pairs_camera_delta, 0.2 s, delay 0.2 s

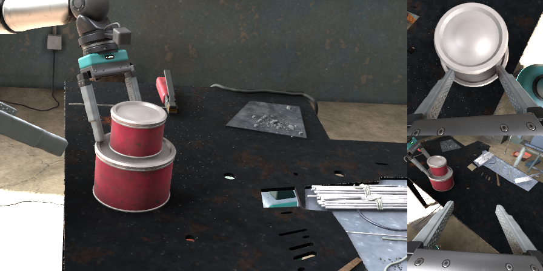R -177 -8 587, 50 31 81, 73 36 -59, 80. L -149 -11 1046, 23 97 6, -71 21 -67, 80. Camera 551, 13 -90 -42

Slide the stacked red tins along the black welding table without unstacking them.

R: position x=+1 y=+0 z=+1 rotation rx=+0.0 ry=+0.0 rz=+0.0 | L: position x=+16 y=-11 z=+48 rotation rx=+0.6 ry=-4.1 rz=-1.7 grip=+1
